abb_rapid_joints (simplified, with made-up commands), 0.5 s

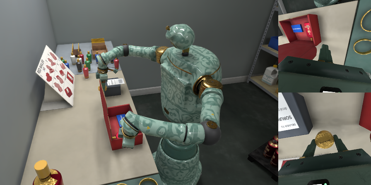R joints 86 58 -74 106 120 -117 91, 491 -309 125, 10 -3 -99, 11 99 -1, 58. L joints 97 54 -82 85 145 -105 39, 522 268 177, -4 -42 -91, 43 81 -40, 0. Torso joints 334. Base. Camera 731 879 875, -33 -76 -56, -92 39 1
T_ROB_R: MoveAbsJ [86.4,57.9,-74.1,105.7,120.1,-116.7,91.3], v10, fine, tool0;
T_ROB_R: g_MoveTo 57.8;
T_ROB_L: MoveAbsJ [97.2,54.0,-82.0,85.0,145.3,-105.4,39.4], v10, fine, tool0;
T_ROB_L: g_MoveTo 0.0;
Set_torso [334.4];
Set_base [0.0,0.0,0.0];

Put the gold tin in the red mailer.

T_ROB_R: MoveAbsJ [90.4,48.8,-79.9,115.2,122.0,-117.1,110.8], v300, fine, tool0;
T_ROB_R: g_MoveTo 53.6;
T_ROB_L: MoveAbsJ [97.2,54.0,-82.0,85.0,145.3,-105.4,39.5], v10, fine, tool0;
T_ROB_L: g_MoveTo 0.1;
Set_base [0.1,0.0,0.0];
